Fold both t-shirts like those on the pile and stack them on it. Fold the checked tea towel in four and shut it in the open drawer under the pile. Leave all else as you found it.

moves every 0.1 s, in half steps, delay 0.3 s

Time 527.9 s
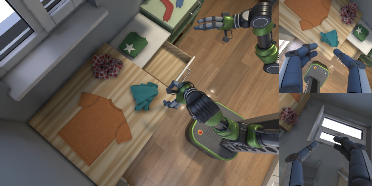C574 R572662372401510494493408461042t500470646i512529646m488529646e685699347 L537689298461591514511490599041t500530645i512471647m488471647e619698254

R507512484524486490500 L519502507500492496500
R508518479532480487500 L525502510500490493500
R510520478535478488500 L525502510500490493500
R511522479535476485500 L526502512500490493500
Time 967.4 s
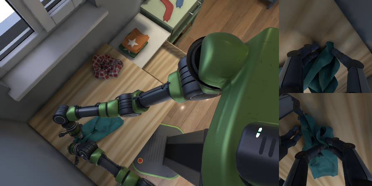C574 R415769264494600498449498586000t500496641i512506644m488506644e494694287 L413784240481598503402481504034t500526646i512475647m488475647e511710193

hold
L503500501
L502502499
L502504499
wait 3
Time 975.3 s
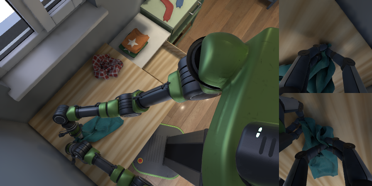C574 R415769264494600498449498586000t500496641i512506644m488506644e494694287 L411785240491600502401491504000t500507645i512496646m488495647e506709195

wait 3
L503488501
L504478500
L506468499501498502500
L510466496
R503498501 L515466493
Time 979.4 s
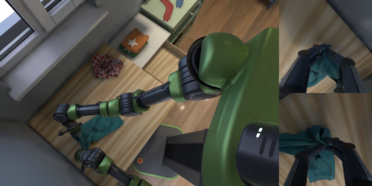C574 R413769266487599497447496584000t500496641i512506644m488506644e495695288 L428771231486599500401486508000t500507645i512496646m488495647e526711183

R503498501500500500500 L502498499500500500500
R504498500498500501500 L497500502500500500500
hold
hold
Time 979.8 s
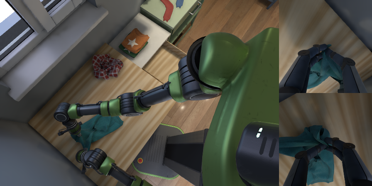C574 R412769267483599496446494584000t500495641i512506644m488506644e496695289 L430770230487599499401487509000t500507645i512496646m488495647e527711182

R501498502501500502500
hold
hold
R503498501499498503500 L504500500497500499500
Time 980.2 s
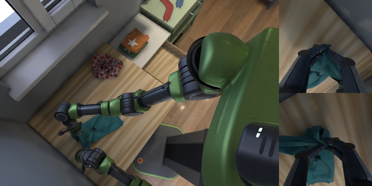C574 R412769266483598495446495584000t500495641i512506644m488506644e497696289 L429771230487599499401487509000t500507645i512496646m488495647e527711183

R506504501498498504500
R508510502496500505500 L504502500497500499500
R511518503493502504500 L506504499497500499500
R511520503492502505500 L507504500496500500500
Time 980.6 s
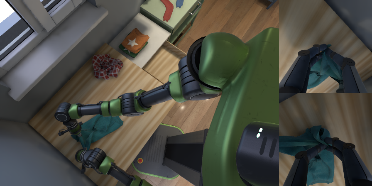C574 R412769266482598496445494584000t500495641i512506644m488506644e497696289 L429771230487599499401487509000t500507645i512496646m488495647e527711183

R513524506492502505500 L507506500
R516526507492502505500 L507506500496502500500
R517526508493502504500 L507506500
R518526510493500504500 L507506500497500499500
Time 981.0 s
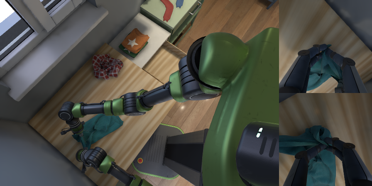C574 R413772266479597492446496584000t500495641i512506644m488506644e500698290 L430771230487599497401487510000t500507645i512496646m488495647e526711183

R518526514494500501500 L507506500497500499500
R520526516494500501500 L506506501496500498500
R518522517496500500500 L506504501
R517520515496500500500i500486493 L504502500497500499500
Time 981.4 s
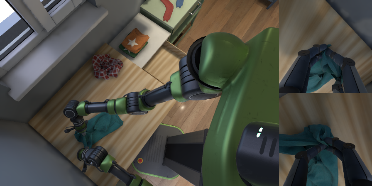C574 R416776267477596487446498584000t500495641i512506644m488506644e503700291 L430773230487599495401488510000t500507645i512496646m488495647e526711183

Rt500508496i500494497m500494497
Rt500491502i500509501m500508501 L503500498
Rt500479504i500517502m500518502
Rt500477504i500521502m500521502
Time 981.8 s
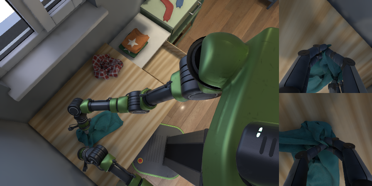C574 R419780270477596484446501584000t500495641i512506644m488506644e505701292 L431773231488599493401489511000t500507645i512496646m488495647e526711183

Rt500481502m500515502
Rt500488501i500508501
Rt500493500i500502500
Rt500497500
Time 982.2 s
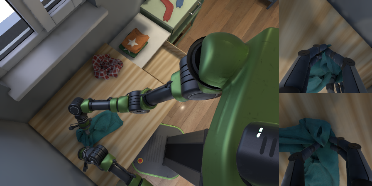C574 R419781270477596484447501584030t500475646i512521646m488522646e505701293 L431774231488599493401489511000t500507645i512496646m488495647e526711183

Rt500503500
Rt500506500
Rt500507500
hold
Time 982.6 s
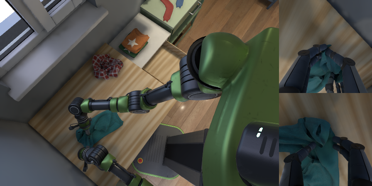C574 R419781270477596484447501585043t500466646i512526647m488526647e505701293 L431774231488599493401489511000t500507645i512496646m488495647e526711183

Rt500504499
Rt500503499
Rt500503499
hold
R503490501502500499500t500497500i500505500m500504500 L503500498
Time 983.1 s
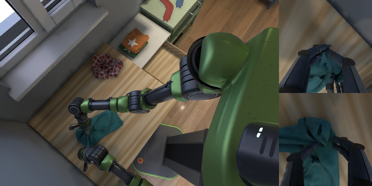C574 R419781270477596484447501584036t500473645i512526647m488526647e505701293 L431774231488599493401489511000t500507645i512496646m488495647e526711183

R501476502503502498500t500495500
R500462500507504496500t500495500i500504500m500504500 L504502495
R497452499507506493500t500496500 L506502494
R493452497509510492500 L507502493
R491454496507514493500t500499500 L507502493
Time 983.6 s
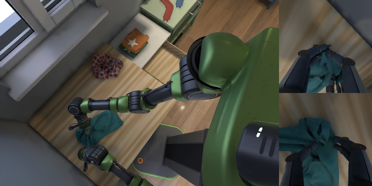C574 R419779270477596485447501585042t500470645i512530647m488529647e505701293 L431774230488599493401489511000t500507645i512496646m488495647e526711183

R485460491504518495500t500501500 L505502492
R480464487501522494500 L505502492501502502500
R473468479500522496500 L506502494
R468472475501522497500 L506502494
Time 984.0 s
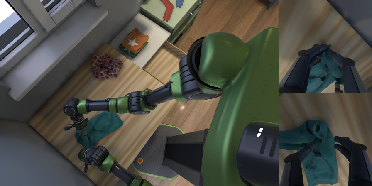C574 R418771270481598491453499588046t500467645i512530647m488530647e505701292 L432774229488599493401489511000t500507645i512496646m488495647e527711183

R465478475499520498500 L506502494
R465484475499520498500 L505502492
R473490479499514498500
hold
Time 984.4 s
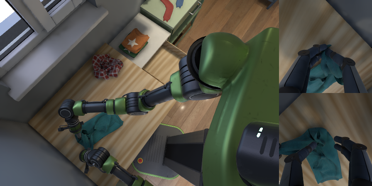C574 R413765267483598494465499594045t500468645i512530647m488530647e502699290 L433775228487599493401488512000t500507645i512496646m488495647e528711182

hold
hold
hold
R505500497501490502500t500498500i500503500m500503500
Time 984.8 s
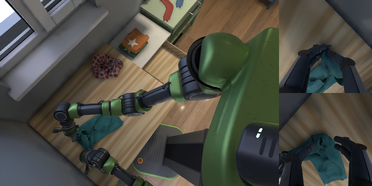C574 R408764264483598495472500596045t500468645i512530647m488530647e498697289 L433775227487599494401488512000t500507645i512496646m488495647e529711181

R508500495504480502500
R512500493506470506500
R514500492506464506500m500501500
R515500490506462506500t500499500
R514498492508462505500
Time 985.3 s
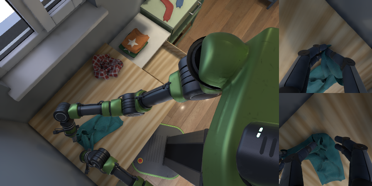C574 R409764263483598495465499594048t500467645i512532647m488532647e498697289 L433775227487599493401488512000t500507645i512496646m488495647e529711181

R515500493508464505500
R512500493507468503500
R508500495504480502500
hold
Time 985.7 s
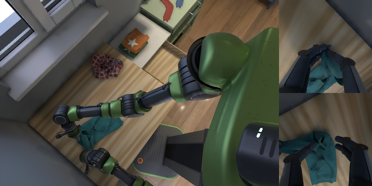C574 R411764262481598495448494585049t500466645i512533647m488533647e498696287 L433775227487599493401488512000t500507645i512496646m488495647e529711181

hold
R503498501
hold
Rt500504500i500496500m500496500
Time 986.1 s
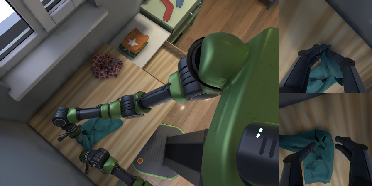C574 R412765261480598495436491576050t500466645i512533647m488533647e497696286 L433775227487599493401488512000t500507645i512496646m488495647e529711181

R501498502499506498500t500512500i500488500m500488500
R500500500500512496500t500502500i500498500m500498500
R498500501499518494500t500511497i500491498m500491498
R498502501499522494500t500505500i500495500m500495500
R497504502499524494500t500509498i500492498m500492498
R498508501497526492500t500499502i500499501m500499501
R498510501499526491500t500504499i500496499m500496499
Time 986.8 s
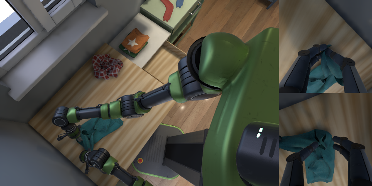C574 R412765261482598495440493580037t500473645i512527646m488527647e497696286 L433775227487599493401488512000t500507645i512496646m488495647e529711181

R498512501499528491500t500512496i500490497m500490497
R498514501499528491500t500502500i500499500m500498500
R500518500497528492500t500496501i500502501m500503501
R500520500497528492500t500492503m500506502
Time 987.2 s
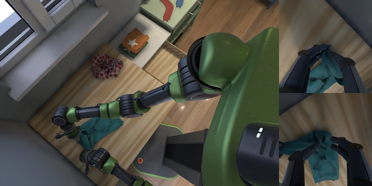C574 R411766261486599497453496588026t500478645i512521646m488521646e496695287 L433775227487599493401488512000t500507645i512496646m488495647e529711181

R501520502497526492500
R501524502499518494500i500502501
R503530501
R502536499
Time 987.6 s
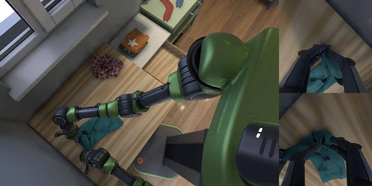C574 R411769261491600498469499595022t500480645i512519646m488520646e494694287 L433775227487599493401488512000t500507645i512496646m488495647e529711181

R502536499
R503524501
hold
hold
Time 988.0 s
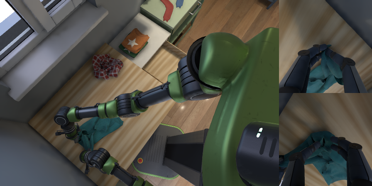C574 R410775261494600498476500597025t500478645i512521647m488521646e492693287 L433775227487599493401488512000t500507645i512496646m488495647e529711181

hold
R502502499
R502504499i500499500
R500504500t500506498i500495498m500496499
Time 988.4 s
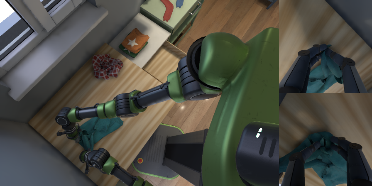C574 R411778261493600498476500597025t500478645i512521647m488521646e491692287 L433775227487599493401488512000t500507645i512496646m488495647e529711181

Rt500511496i500491497m500492498
Rt500515494i500488496m500489496
Rt500511496m500491497
Rt500508497i500493498m500493498
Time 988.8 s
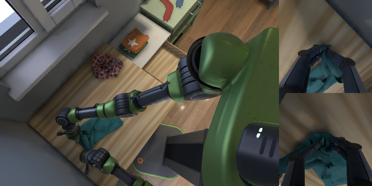C574 R410779261493600498476500597021t500480645i512519646m488519646e490691287 L433775227487599493401488512000t500507645i512496646m488495647e529711181

Rt500504500
Rt500504500i500496500m500495500
Rt500504500i500496500
Rt500506498i500494499m500494499
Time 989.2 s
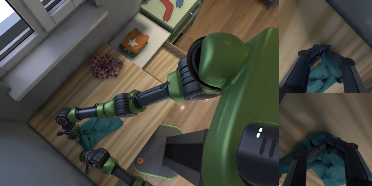C574 R410779261493600498476500597000t500494640i512508643m488509643e490691287 L433775227487599493401488512000t500507645i512496646m488495647e529711181

Rt500512494i500489496m500488496
Rt500513493i500488495m500487495
Rt500513493i500488495m500488495
Ri500488495m500489495
Rt500513494
Rm500489495
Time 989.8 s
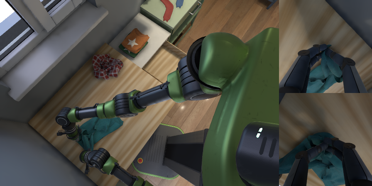C574 R410779261493600498476500597000t500499639i512503643m488504643e490691287 L433775227487599493401488512000t500507645i512496646m488495647e529711181

Rt500513493i500488494m500488494
Rt500513492i500487494m500487494
hold
hold
Rt500514492
hold
Ri500487493
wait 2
R503496501 L503498501
R503490501499498503500 L503494501
R503486501499496506500 L503492501
R501486502499494506500 L503492501
R499484503499494506500 L504492500
R499484503500494504500 L504492500
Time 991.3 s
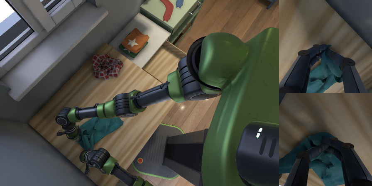C574 R410778261493600498476500597000t500499640i512503644m488503644e490691287 L433775227487599494401488512000t500507645i512496646m488495647e529711181

R499486503500496504500 L503492498502500499500
R498486501499496506500 L502492499
R498486501499494506500 L502490499
R497484502500494507500 L503490501
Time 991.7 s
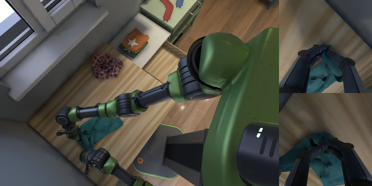C574 R410776262490599497472500596000t500500640i512503644m488503644e493693287 L433774227487599494401488512000t500507645i512496646m488495647e529711181

R496484505500494507500 L504492500
R496486505500494507500m500487493 L504492500
R498488504499494506500 L504492500
R498488504500494507500 L503490498
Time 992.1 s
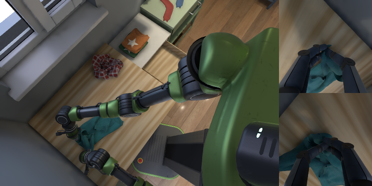C574 R409774262487599496469499595000t500500640i512503644m488503644e494694287 L433772227488599494401488511000t500507645i512496646m488495647e530711181

R496486505498494508500 L503490498
R494488506498494508500 L503492498
R493488504498494508500 L504492500
R493490504500494507500 L506494499
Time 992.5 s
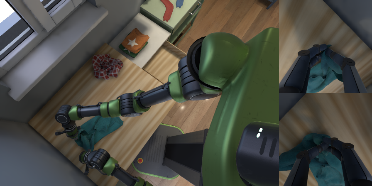C574 R408771263483598495466498594000t500500640i512503644m488503644e496695288 L434771227488599494401488511000t500507645i512496646m488495647e530711180

R493488504500494507500 L505492497
R493490507500494507500 L505494497
R493490507500494507500 L504492495
R493492507500494507500 L507494496
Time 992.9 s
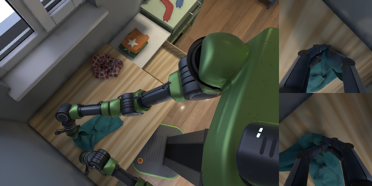C574 R407770263478597494463497593000t500500640i512503644m488503644e497696289 L434770227488599494401488511000t500507645i512496646m488495647e531711180

R493492507500494507500 L506494494
R493492507500494507500 L506494494
R493492507500494507500 L506494494
R490494506500496507500 L507494496
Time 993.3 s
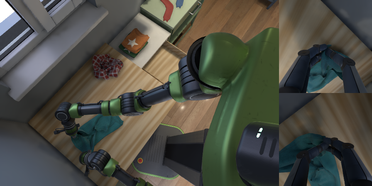C574 R405768264475597493460496591000t500500640i512503644m488503644e497696289 L435769226488599494401488511000t500507645i512496646m488495647e532711180

R490494506500496507500 L507496496
R490494506500496507500 L506496494
R493494507500496507500 L506496494
hold
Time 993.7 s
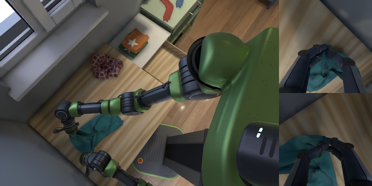C574 R403767266470595492456494590000t500500640i512503644m488503644e497696290 L436768225488599494401488511000t500507645i512496646m488495647e533711179

R501498502499498503500
Rt500491505i500504503m500504503
Rt500495505i500501503m500501503
hold
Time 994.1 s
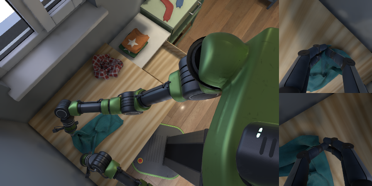C574 R401766267467594491455492589000t500500640i512503644m488503644e497696290 L436768224488599494401488511000t500507645i512496646m488495647e534711178

Rt500504499i500495498m500495498
Rt500515491i500486493m500486493
Rt500510495i500491496m500491496
Rt500502500i500497499m500497499
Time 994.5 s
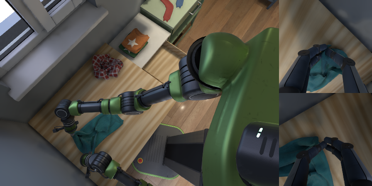C574 R401766267467594491454493589000t500495645i512505647m488505647e497696290 L436768224488599494401488511000t500507645i512496646m488495647e534711178

R503498498t500499501i500500501m500500501
R507498489502498496500t500493502i500506501m500506501
R511498476505494492500t500482502i500516501m500516501
R512498466505492490500t500476501i500524500m500518500
R512498466505492490500t500480500m500520500
R508498476
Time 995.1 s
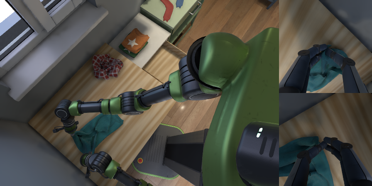C574 R402767266467594491454493589000t500496644i512504647m488504647e497696290 L436768224488599494401488511000t500507645i512496646m488495647e534711178

R507498489t500495500
hold
hold
hold
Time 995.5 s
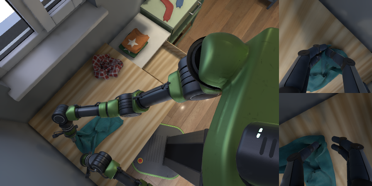C574 R403767261473596493450493586035t500473645i512526647m488524647e494694287 L436768224488599494401488511000t500507645i512496646m488495647e534711178

R497500499504492495500t500504500i500496500m500496500
R493500500507484489500t500505500i500495500m500495500
R488498500509476487500t500505500i500495500m500495500
R490498499509476485500t500505500i500495500m500495500
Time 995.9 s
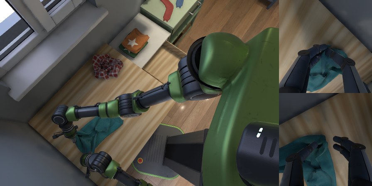C574 R404766261473596493450493586040t500471646i512528647m488528647e494694287 L436768224488599494401488511000t500507645i512496646m488495647e534711178

R494496499t500504499i500497499m500497499
R500496500504492495500t500511497i500491498m500491498
Rt500503499i500497499m500497499
Rt500508498i500494499m500494499
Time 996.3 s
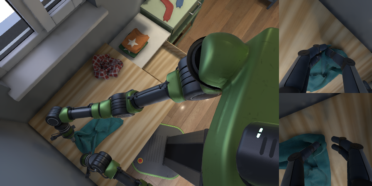C574 R402767261481598494440493579029t500476646i512523647m488523647e485687286 L436768224488599494401488511000t500507645i512496646m488495647e534711178

Rt500496502i500502501m500503501
hold
R500502500 L500498500
R500510500e496508500 Le498514501
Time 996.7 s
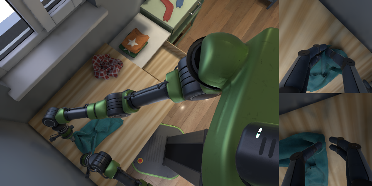C574 R402767261483598495437493577017t500483644i512517645m488517645e482684285 L436768224488599494401488511000t500507645i512496646m488495647e534711178

R503520501e496520500 L503496501e498524501
R504532500i500501500e498534501 Le498536501
R503536501e497538499 L503496501e498542501
R503542501e496542500 Le497546502
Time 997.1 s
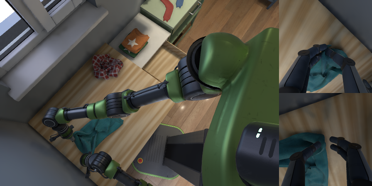C574 R401767261483598495437493577023t500479646i512519646m488520646e482684285 L436768224488599494401488511000t500507645i512496646m488495647e534711178

R503542501e496544500 Le495548503
R503540501e496542500 Le495544503
R503536501e497536499 Le493540504
R503530501e496528500 L503500501e495532503
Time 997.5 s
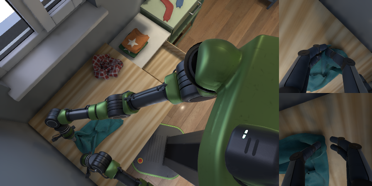C574 R402774261483598495437493577023t500479646i512520646m488520646e482691285 L436768224488599494401488511000t500507645i512496646m488495647e534718178

R503520501e496518500 Le495524503
R503510501e496508500
Re496500500
hold
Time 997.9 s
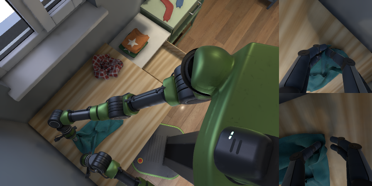C574 R402780261483598495437493577023t500479646i512520646m488520646e482698285 L436768224488599494401488511000t500507645i512496646m488495647e533725179

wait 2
R504502500
R504506500
R504510500499500498500
R503508501496500498500t500502500i500498500m500498500
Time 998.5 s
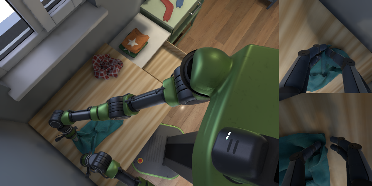C574 R402782261483598495437493577023t500479646i512520646m488520646e482699285 L437768224488599494401488511000t500507645i512496646m488495647e533726179

R502506499t500505498
R503502498t500503500i500497500m500497500
R505500497t500505498i500497499m500497499
Rt500510496i500492497m500492497
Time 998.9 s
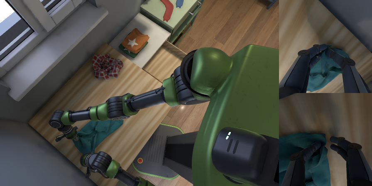C574 R402784260484599495437494577023t500480646i512520646m488520646e481698285 L437768224488599494401488511000t500507645i512496646m488495647e533726179

R505500497t500503501i500496501m500496501
R505500497i500498501m500498501
R505498497t500499503i500499502m500499502
R505498497t500502501i500496500m500496500
